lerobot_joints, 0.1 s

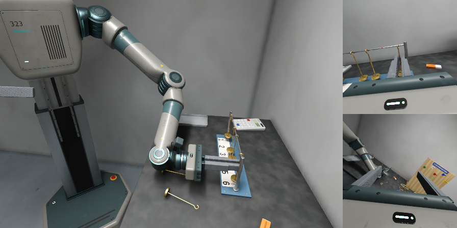R joints 22 14 5 133 -104 77 -43, 549 -87 389, 46 88 -7, 83 -40 40, 128. L joints 51 31 -87 71 -26 -94 -64, 773 436 95, 66 75 1, 75 -66 0, 10. Torso joints 829. Camera 1058 -3 541, -74 47 -47, 54 84 0
{"right_j1.pos": 21.7, "right_j2.pos": 13.7, "right_j3.pos": 4.6, "right_j4.pos": 133.3, "right_j5.pos": -104.2, "right_j6.pos": 77.0, "right_j7.pos": -43.0, "right_grip.pos": 100, "left_j1.pos": 51.4, "left_j2.pos": 31.1, "left_j3.pos": -87.0, "left_j4.pos": 71.0, "left_j5.pos": -26.4, "left_j6.pos": -94.2, "left_j7.pos": -63.9, "left_grip.pos": 7, "t1.pos": 828.7}

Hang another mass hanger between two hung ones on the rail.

{"right_j1.pos": 21.7, "right_j2.pos": 13.8, "right_j3.pos": 4.7, "right_j4.pos": 133.4, "right_j5.pos": -104.2, "right_j6.pos": 77.0, "right_j7.pos": -43.0, "right_grip.pos": 100, "left_j1.pos": 51.5, "left_j2.pos": 33.0, "left_j3.pos": -85.6, "left_j4.pos": 79.1, "left_j5.pos": -22.2, "left_j6.pos": -96.3, "left_j7.pos": -68.3, "left_grip.pos": 8, "t1.pos": 828.8}
